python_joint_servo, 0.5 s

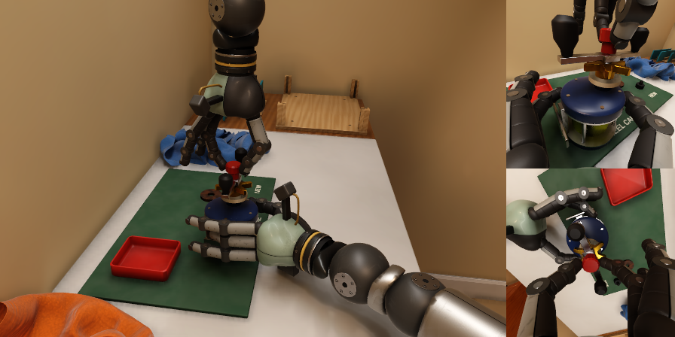R joints 104 35 -112 88 -76 12 162, 588 -235 154, 1 1 -100, 94 -34 1, 22, tips 0 -21 144, 23 77 145, 0 19 146, -23 78 145. L joints 10 -5 -50 80 14 -5 94, 584 -213 70, 81 -58 -8, -58 -81 0, 80, tips 0 53 145, 23 -77 145, 0 -45 146, -23 -77 145. Torso joints 803. Base. Camera 486 369 447, 10 -89 -44, -99 -13 3
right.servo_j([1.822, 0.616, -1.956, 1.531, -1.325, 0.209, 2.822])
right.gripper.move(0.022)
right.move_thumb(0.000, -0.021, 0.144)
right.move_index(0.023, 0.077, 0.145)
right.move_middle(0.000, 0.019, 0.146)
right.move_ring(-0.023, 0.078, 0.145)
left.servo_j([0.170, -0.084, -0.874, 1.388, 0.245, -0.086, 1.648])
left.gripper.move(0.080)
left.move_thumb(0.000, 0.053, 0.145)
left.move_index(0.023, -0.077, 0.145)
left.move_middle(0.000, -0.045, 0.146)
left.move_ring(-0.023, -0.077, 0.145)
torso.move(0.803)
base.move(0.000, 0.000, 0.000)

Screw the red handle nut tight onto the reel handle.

right.servo_j([1.878, 0.601, -2.019, 1.539, -1.296, 0.256, 2.821])
right.gripper.move(0.034)
right.move_thumb(0.000, -0.028, 0.144)
right.move_index(0.023, 0.088, 0.139)
right.move_middle(0.000, 0.026, 0.146)
right.move_ring(-0.023, 0.089, 0.139)
left.servo_j([0.170, -0.084, -0.873, 1.389, 0.245, -0.086, 1.649])
left.gripper.move(0.065)
left.move_thumb(0.000, 0.011, 0.138)
left.move_middle(0.000, 0.010, 0.125)
